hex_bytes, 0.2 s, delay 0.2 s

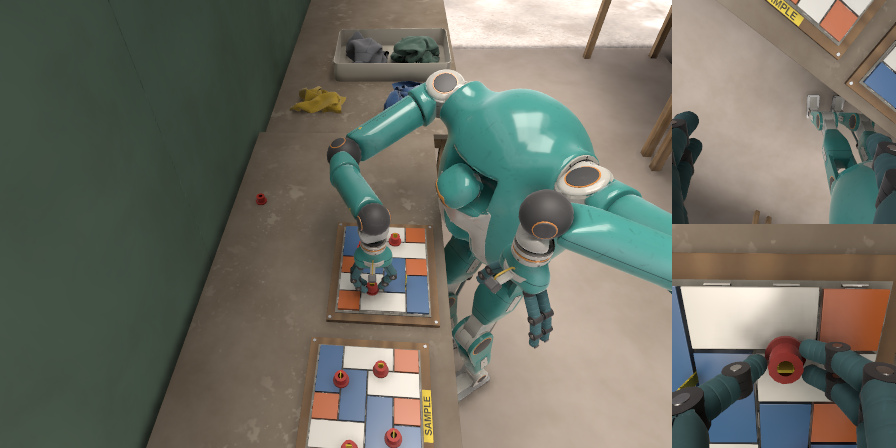R 45 941 687, 0 100 -1, -100 0 3, 26, tips 0 -22 146, 12 20 146, -12 22 147. L 279 711 462, 0 100 0, -46 0 89, 126, tips 0 75 145, 12 -74 147, -12 -74 147. Base. Camera 995, -4 72 69, 100 5 0

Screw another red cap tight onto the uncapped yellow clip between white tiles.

7FC7F87FF8108102A7C96800800800800800800800800800800800800800800800000800800800800800800800800800800800800
